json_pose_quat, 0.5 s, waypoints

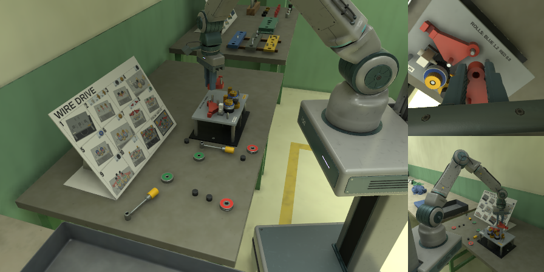R 454 -272 173, 0 0 -100, 48 -88 0, 21. Base. Camera 512 746 677, -3 -81 -58, -100 4 -1
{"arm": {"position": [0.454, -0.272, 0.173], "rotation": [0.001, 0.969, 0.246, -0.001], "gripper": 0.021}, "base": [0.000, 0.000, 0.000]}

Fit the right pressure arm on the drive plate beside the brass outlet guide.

{"arm": {"position": [0.444, -0.300, 0.139], "rotation": [0.003, 0.977, 0.213, -0.001], "gripper": 0.000}}
